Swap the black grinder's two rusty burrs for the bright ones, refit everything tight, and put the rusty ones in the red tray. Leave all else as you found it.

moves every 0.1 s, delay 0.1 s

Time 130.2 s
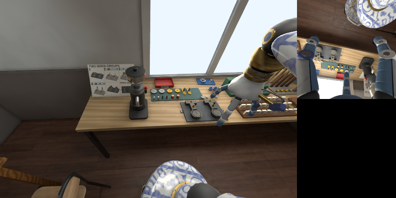C546 R576583318500600500403500523142t500418647i571541647m429541647e556534240

hold
R500497500
R500491500e500491500
R500484500e500482500
R500477500e500477500
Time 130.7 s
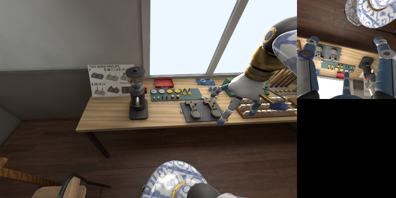C546 R576582318500600500403500523142t500418647i571541647m429541647e556535240

R500472500e500478501
R500474500e500479501
R500479500e500479500
R500480500e500479500
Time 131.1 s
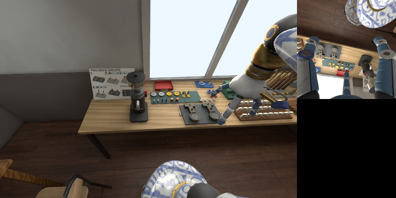C546 R576581318500600500403500523142t500418647i571541647m429541647e556535240

R500479500e500479500
R500481500e500479500
R500487500e500480499
R500494500e500489499
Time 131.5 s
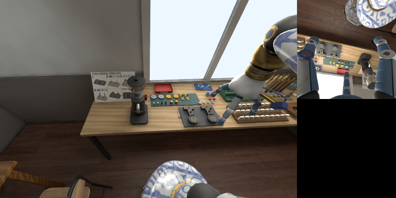C546 R576582318500600500403500523142t500418647i571541647m429541647e556535240

hold
hold
hold
hold
hold
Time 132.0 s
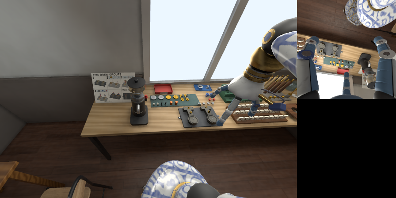C546 R576583318500600500403500523142t500418647i571541647m429541647e556534240

B503500501
B508499504
B515498506
B520498509
B525497511
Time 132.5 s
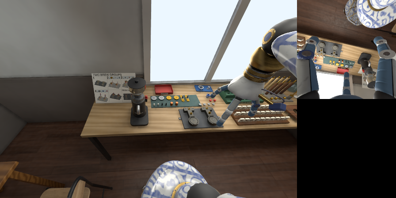C546 R576583318500600500403500523142t500418647i571541647m429541647e556534240

B529497513
B534496515
B539496517
B542496518
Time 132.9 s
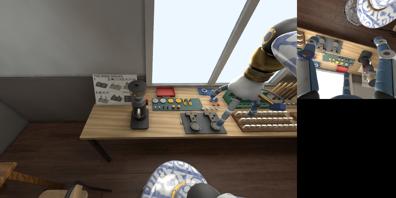C546 R576583318500600500403500523142t500418647i571541647m429541647e556534240

B545496519
B547495520
B548495522
B549495522
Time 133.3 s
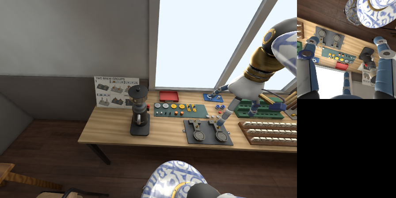C546 R576583318500600500403500523142t500418647i571541647m429541647e556534240

B550495522
B550495521
B548496521
B547496521
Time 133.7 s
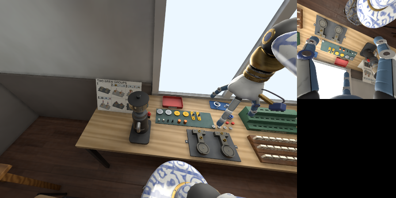C546 R576583317500600500403500523142t500418647i571541647m429541647e556534240

B544496520
B541496518
B538496516
B534496515
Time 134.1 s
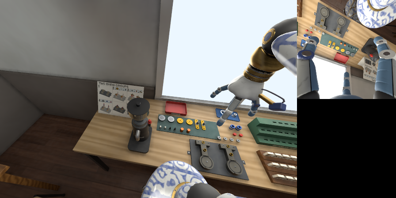C546 R576583317500600500403500523142t500418647i571541647m429541647e556534239

B530497513
B525497511
B519498508
B513498506
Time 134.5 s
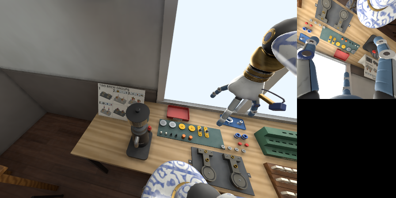C546 R576583317500600500403500523142t500418647i571541647m429541647e556534240

B508499503
hold
hold
hold
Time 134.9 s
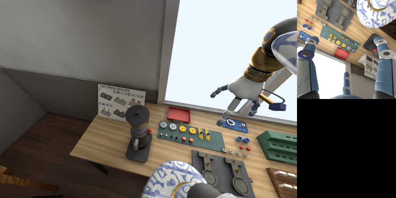C546 R576583317500600500403500523142t500418647i571541647m429541647e556534240

hold
hold
R490502503
R479504506
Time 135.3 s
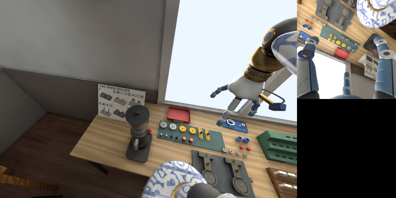C546 R576583318500600500403500523142t500418647i571541647m429541647e556534240

R467507509
R459510512
R454511513500500500500
R452511513
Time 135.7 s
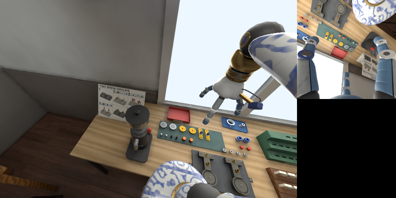C546 R563586321500600500403500523142t500418647i571541647m429541647e555533241

R451511514
R451511514
R452511514
R452511513
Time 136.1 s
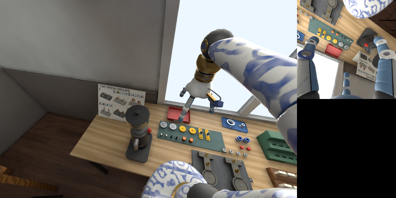C546 R543591327501600499403501523142t500418647i571541647m429541647e551533246

R451511513
R451511514
R452511514
R452511514
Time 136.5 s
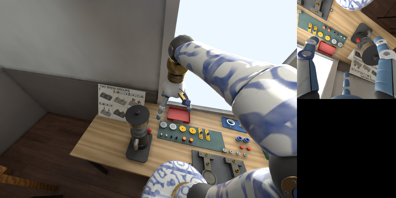C546 R522596332501600499403501523142t500418647i571541647m429541647e545532255

R452510514
R452510514
R454510513501500501500
R457510512
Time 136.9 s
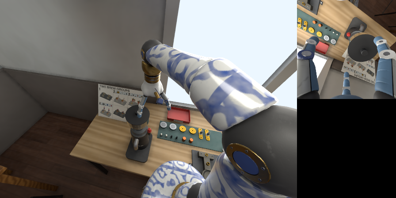C546 R501600338501600499403501523142t500418647i571541647m429541647e536534265

R466508510
R477505507
R489502503
hold
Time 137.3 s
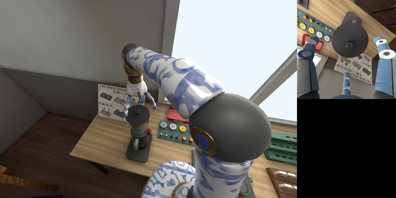C546 R486604342500600499403501523142t500418647i571541647m429541647e528537272

hold
R501500500
R501501499
R500507495
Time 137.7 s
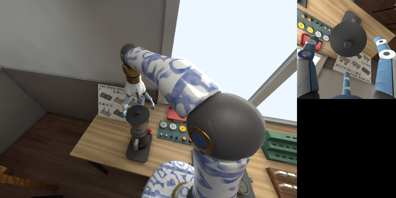C546 R485604342500600500403500523142t500418647i571541647m429541647e528537273

R499514492
R499520491
R499524493
R500526496
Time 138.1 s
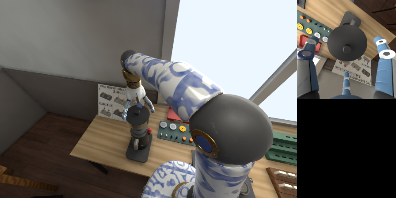C546 R485610339500600500403500523142t500418647i571541647m429541647e529536271

R500526499e494501500
R500523500
R500519500
R501511500
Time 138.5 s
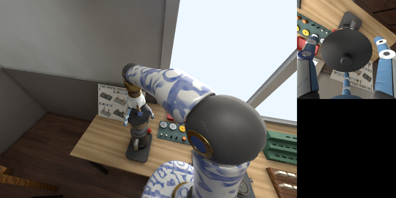C546 R485620338500600500403500523142t500418647i571541647m429541647e527537272

hold
hold
hold
Rt500503500i498499500m502499500
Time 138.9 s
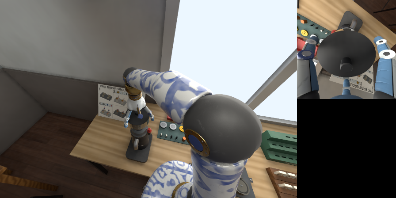C546 R485623338500600500403500523142t500420647i569540647m431540647e526537272

Rt500505500i496498500m504498500
Ri496498500m504498500
Rt500504500i496498500m504498500
Rt500503500i497498500m503498500
Rt500503500i497498500m503498500
Rt500503500i497498500m503498500
Rt500503500i497498500m503498500
Rt500503500i497498500m503498500
Rt500503500i497498500m503498500
Rt500499500i501500500m500500499
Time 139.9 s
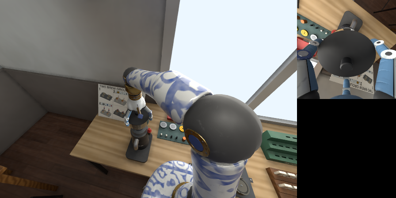C546 R485623338500600500403500523125t500429647i561535647m439535647e526537272

Rt500505501i491495502m509495502
Rt500513502i482490502m518490502
Rt500518502i475486501m525486502
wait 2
R500494500
R500487500
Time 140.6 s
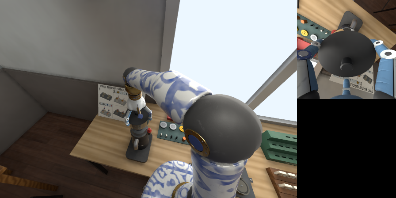C546 R485623338500600500403500523122t500431647i559534647m440535647e526537272

R500477500
R497471499
R486475496
R474486492
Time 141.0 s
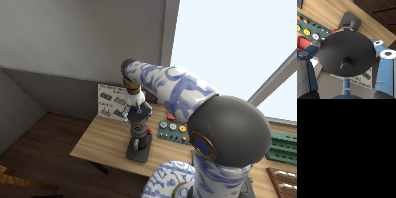C546 R484614338500600500403500523122t500431647i559534647m440535647e527536271

R462499488
R454510486
R453521486
R456528488
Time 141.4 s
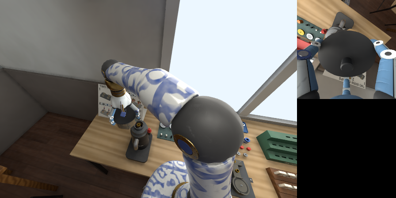C546 R467615333500600500403500523122t500431647i559534647m440535647e522538272

R460534489
R465539489501500501500
R469542490
R473545492
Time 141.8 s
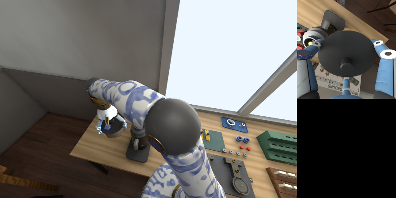C546 R451630328500600500403500523122t500431647i559534647m440535647e511543276

R477548494i476488502e474518507
R481550495
R485551495
R489552496
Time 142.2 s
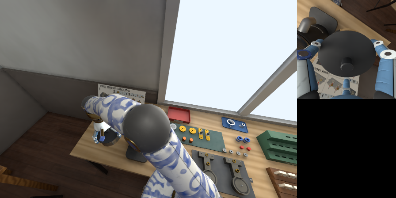C546 R441651325500600500403500523122t500432647i559535647m440535647e500551280

R492552498
R495551499
R498545500
R500536500
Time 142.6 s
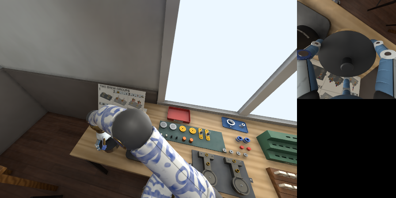C546 R438674324500600500403500524122t500432647i559535647m440535647e491561285

R501523500
R501512500
R501504500
hold
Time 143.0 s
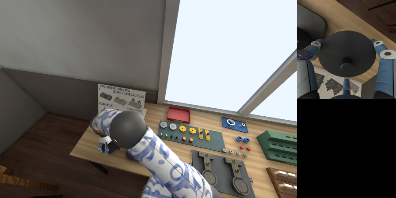C546 R438683324500600500403500524122t500432647i559535647m440535647e487566287

hold
R500500500500499500500t500511501i482491501m519490502
Rt500504500i494497501m506497501
Rt500499500i501500500m499500500
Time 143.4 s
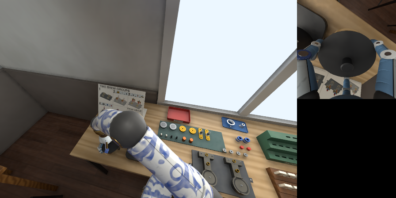C546 R438683324500600500403500523122t500432647i559535647m440535647e487566288

Rt500499500i501501500m499500500
Rt500498501i501501501m499501501
R500498500t500498501i501501501m498501501
R500490500t500494500i504502500m496502500
R501480500500501500500t500488499i508504500m492504500
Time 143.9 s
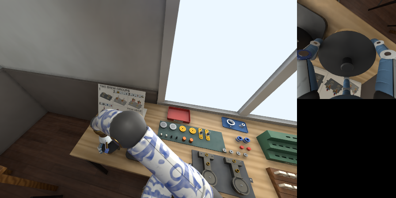C546 R438682324500600500403500523129t500428647i562537648m436537647e488566288

R501472500t500491499i508504499
R500469500
R500474500
R500482500e503493493
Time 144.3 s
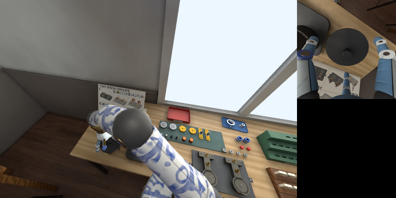C546 R438670324500600500403500524142t500418646i570541647m429541647e491561285

R500491500
hold
hold
hold
R502489500t500507500i496497500m505497500
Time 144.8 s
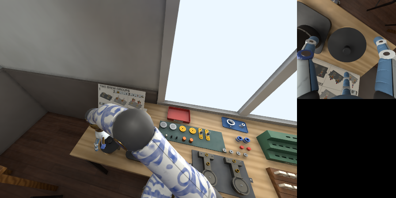C546 R438667324500600500403500523142t500418646i570541647m429541647e492559283

R505477501t500512500i491494500m510495500
R514466502t500512500i490494499m509495499
R523461503t500510500i491495499m508495499
R534462505t500506500i491495499m509495499
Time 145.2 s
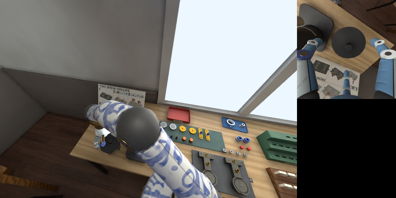C546 R441659325500600500403500523127t500429647i562535647m438536647e497554282

R541467506t500505500i489494500m510494500
R546473507t500505500i489494500m511494500
R549478508t500506500i489494500m511494500
R551482508t500507500i489494500m511494500
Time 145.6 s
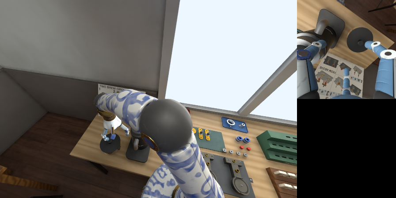C546 R457644327499600501403499523104t500437647i550529646m449529647e510544277

R552486508t500508500i489494500m510494500
R553490508t500509500i489494500m510494500
R553493509t500509500i490494500m510494500
R552497508t500509500i490494500m510494500
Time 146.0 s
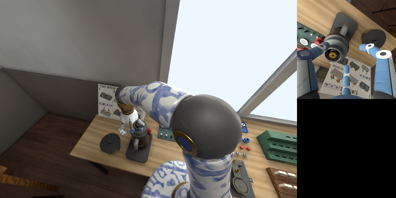C546 R479638331499600501403499523079t500446647i537522646m461522647e524538273

R548500507499500499500t500510500i490494500m510494500
R536504505t500512500i491495500m510494500
R523507504t500512500i496498500m504497500
R511506502t500512500i497498500m504497500
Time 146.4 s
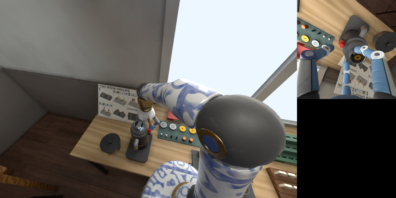C546 R498638334499600500403499523053t500458647i526515646m473516647e531536270

Rt500506500i499499500m501499500
Rt500504499i492495498m508496498
Rt500503500i499499500m502500500
R500501500t500503499i498499499m503499499
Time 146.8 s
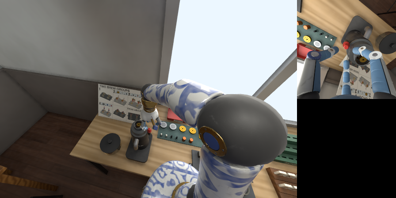C546 R501640334500600500403500523039t500469647i522513646m477513646e532536271

R500508501t500509497i492496496m509495496
R501517501t500503500i502501501m498501501
R501522501t500504499i496497499m504497499
R501523500t500498502i506503503m494503503
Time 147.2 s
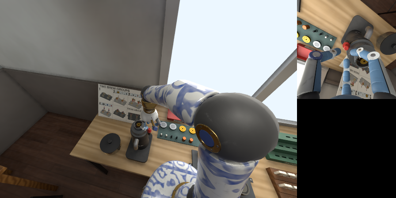C546 R501643335500600500403500523026t500476645i517510644m483510644e530536273

R500521500m496502501e489505509
R500519500
R500511500
hold
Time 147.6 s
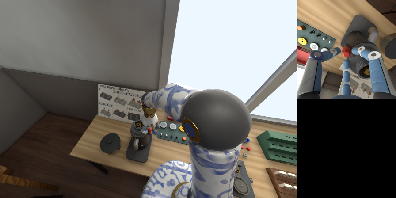C546 R501653335500600500403500523035t500474647i522512647m478512646e526538277

R500500500
hold
Rt500503500i497499500m502499500
Rt500505500i495497500m504498500
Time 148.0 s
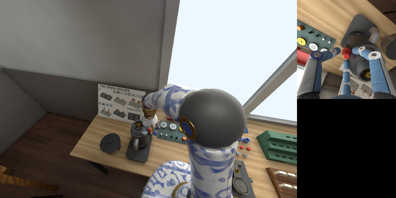C546 R501654335500600500403500523036t500474647i522513647m478513646e526539277

Rt500505500
Rt500505500i495497500m504498500
Rt500505500i495497500m504498500
Rt500505500i495497500m504498500
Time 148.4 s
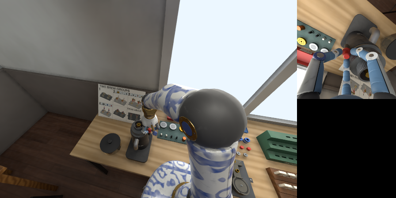C546 R501654335500600500403500523024t500480647i517510647m482511646e526539277

Rt500505500i495497500m504498500
Rt500505500i495497500m504497500
Rt500505500i499500499m504497500
Rt500500499m504497500
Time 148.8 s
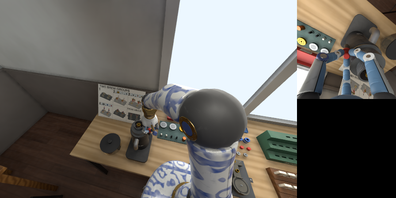C546 R501653335500600500403500523015t500485648i513508648m486508647e526539277

Rt500506497i491495496m506497497
Rt500514492i480488489m516491490
Rt500518490i476486485m520489486
hold
Rt500517491
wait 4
R500498500
hold
hold
R500494500
R500489500
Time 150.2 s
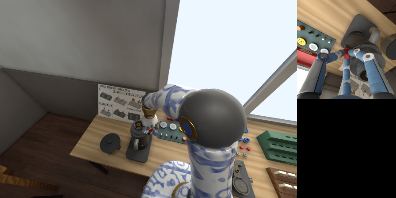C546 R501654335500600500403500523011t500487646i512507647m488507646e526539277

R500485500t500518490i477486484m521488485
R501483501500501500500t500520488i474484481m523487483
R502484505500503499500t500519490i476485483m522488485
R503484512500506499500t500517491i478487485m519490487
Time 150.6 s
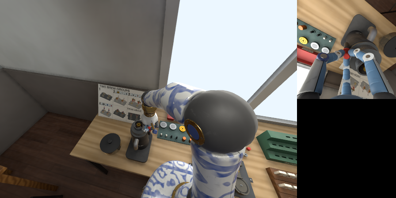C546 R501649335500600500403500524011t500487646i512507647m488507646e528538275

R505492524500509500500
R508505536500513500500
R510517544500517500500
R510524546500520500500i477486484m521488486
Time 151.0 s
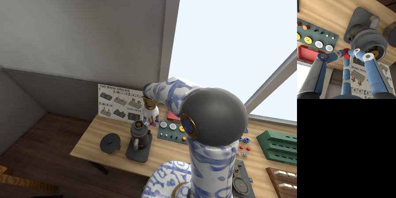C546 R503646345500600500407500536011t500487646i512507647m488507646e526540280

R510529545501523500500t500520489i475484482m523487484
R510532544501524500500t500522487i472483479m526486481
R510534542501525500500t500523487i471482478m527485480
R510535541501525500500
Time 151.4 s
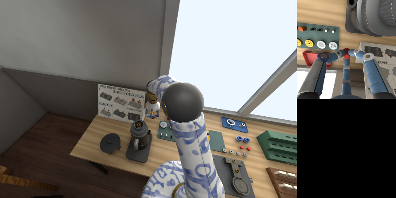C546 R508657364501600499423501564011t500487646i512507647m488507646e520550297

R509537540502525500500e489538535
R509538540502525500500e491541533
R508540538502524500500e495544532
R508542536501523501500e499546530
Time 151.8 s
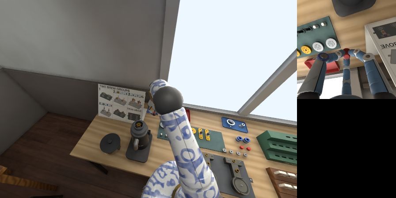C546 R511673381501600499452501588011t500487646i512507647m488507646e516567313

R508544532501521501500
R506545528502518500500
R504542519502514500500
R502535510501509500500
